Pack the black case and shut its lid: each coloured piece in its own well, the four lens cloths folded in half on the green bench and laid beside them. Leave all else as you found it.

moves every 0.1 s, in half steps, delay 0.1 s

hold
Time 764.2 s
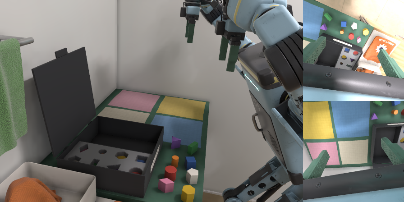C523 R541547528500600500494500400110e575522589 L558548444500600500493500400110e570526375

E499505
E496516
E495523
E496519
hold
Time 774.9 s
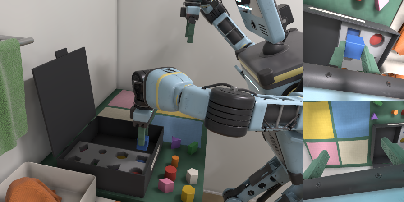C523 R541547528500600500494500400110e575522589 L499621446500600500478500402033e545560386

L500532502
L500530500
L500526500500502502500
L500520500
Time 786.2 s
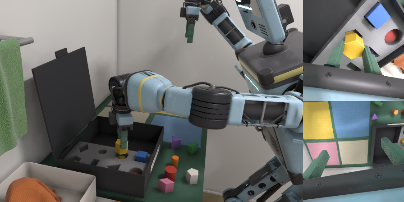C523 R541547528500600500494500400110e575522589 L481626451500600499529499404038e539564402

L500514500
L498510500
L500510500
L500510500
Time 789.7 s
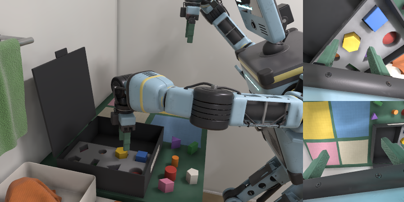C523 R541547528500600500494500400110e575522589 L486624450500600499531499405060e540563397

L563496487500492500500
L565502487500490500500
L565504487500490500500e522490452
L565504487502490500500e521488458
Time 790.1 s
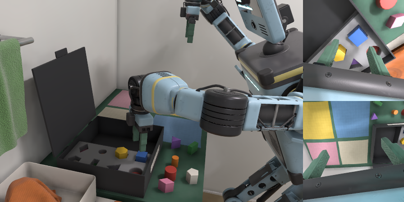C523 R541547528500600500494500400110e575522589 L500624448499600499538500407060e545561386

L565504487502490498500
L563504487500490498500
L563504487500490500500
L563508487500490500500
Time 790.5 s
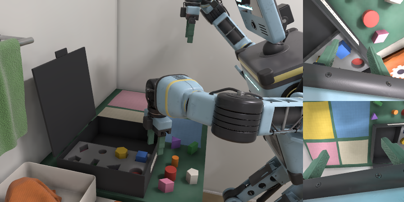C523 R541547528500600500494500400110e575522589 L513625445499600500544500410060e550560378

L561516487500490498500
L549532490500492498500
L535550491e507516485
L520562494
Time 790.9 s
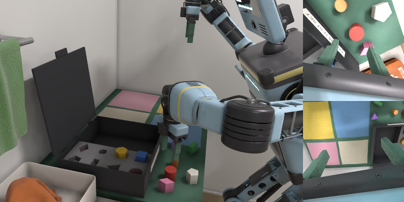C523 R541547528500600500494500400110e575522589 L524632443500600500549500413060e553562373

L506564500500500500500
L500560500
L500552500
L502540500
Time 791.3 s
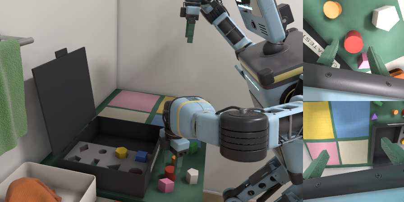C523 R541547528500600500494500400110e575522589 L525645443500600499550500413060e551568374

L500530500
L498514500
L500506500
hold
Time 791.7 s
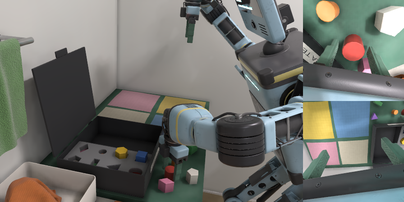C523 R541547528500600500494500400110e575522589 L525649443500600500550500413060e551571375

hold
L500498500500500500468
hold
hold
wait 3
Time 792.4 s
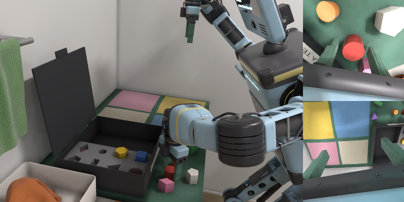C523 R541547528500600500494500400110e575522589 L525648443500600500550500413054e551571375

hold
hold
hold
hold
L500488500
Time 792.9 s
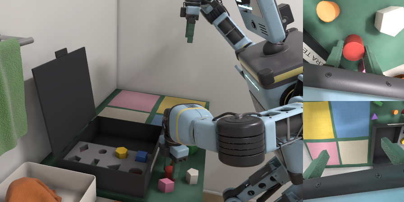C523 R541547528500600500494500400110e575522589 L525648443500600500550500413041e551571375

L500474500e502482498
L498458500e504472498
L500446500
L500438502
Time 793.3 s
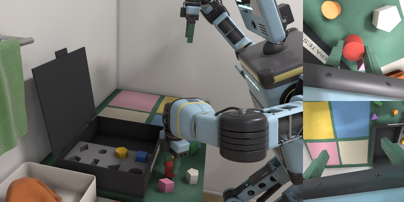C523 R541547528500600500494500400110e575522589 L525640443499600500550500413041e552566374

L500438500
L496436498
L492438497
Re502500500 L479444492e506472498
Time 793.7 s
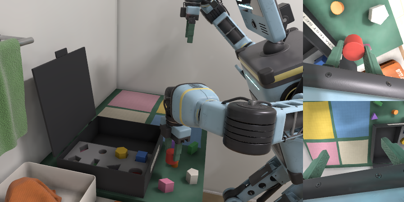C523 R541547528500600500494500400110e575522590 L524627442500600500549500413041e554560373

L465454485500498500500e506474500
L452472480
L446488476500498500500
L444502474
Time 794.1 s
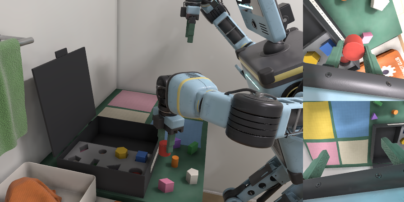C523 R541547528500600500494500400110e575521590 L515620438500600500551500414041e554557373

L440506475498498500500
L440508475
L444510476500498500500
L448508478500498502500
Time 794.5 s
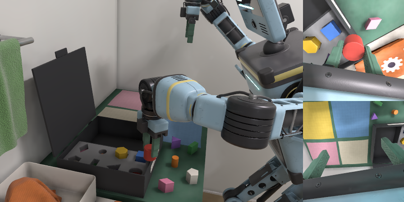C523 R541547528500600500494500400110e575522590 L503621433501600500552499414041e552560375

L454506479500498502500
L465504483
L475504488500498500500
L488502495
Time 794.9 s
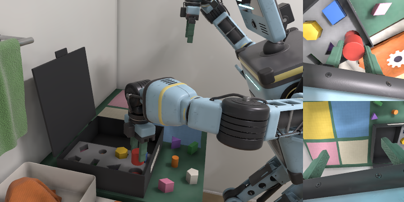C523 R541547528500600500494500400110e575521590 L495623429500600500553500415041e550561377

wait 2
L500500500
L500502500
L500504500
L500508500e498498502
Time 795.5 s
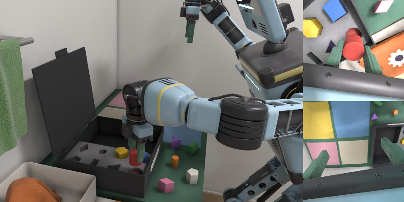C523 R541547528500600500494500400110e575522590 L494623429500600500553500415041e550562377

L500510500e500494502
L500508500
L500508502
L502514500
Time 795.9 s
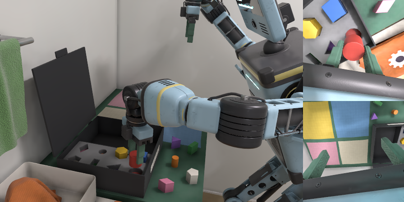C523 R541547528500600501494501400110e575521590 L494625429500600500553500415041e550561377

L500510500
L500510500
L500512500
L500512500
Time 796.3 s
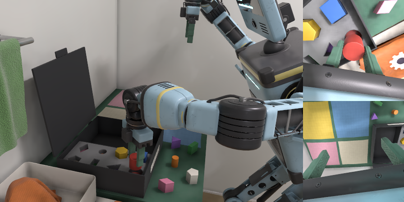C523 R541547528500600500494500400110e575521590 L494627429500600500553500415041e550562377

L500510500
L500510500
L502510500
L502510500
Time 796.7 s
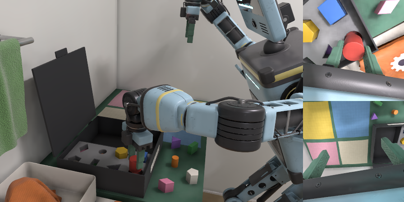C523 R541547528500600500494500400110e575521590 L494630429500600500553500415041e550564377

L500510500
L500512500
L500512500
L500510500
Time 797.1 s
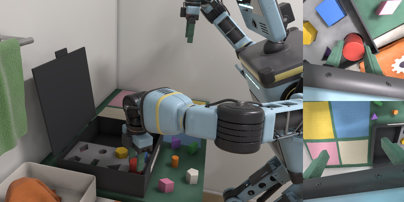C523 R541547528500600500494500400110e575521590 L494632429500600500553500415041e550565377

L500510500
L500510500
L500510500
L500510500
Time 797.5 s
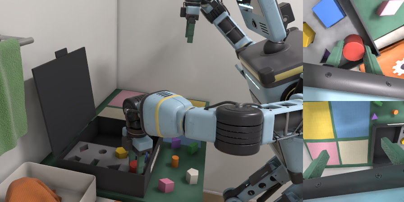C523 R541547528500600500494500400110e575521590 L494634429500600500553500415041e549566377

L500512500
L500510500
L500508500
L500506500
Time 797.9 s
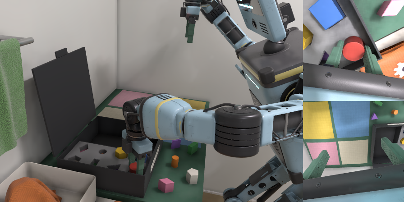C523 R541547528500600500494500400110e575521590 L494636429500600500553500415041e549567378

L500500500
hold
hold
hold
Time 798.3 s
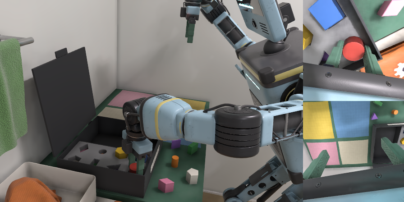C523 R541547528500600500494500400110e575521590 L494637429500600500553500415041e549567378

hold
hold
L500500500500500500510
L500500500498500500507
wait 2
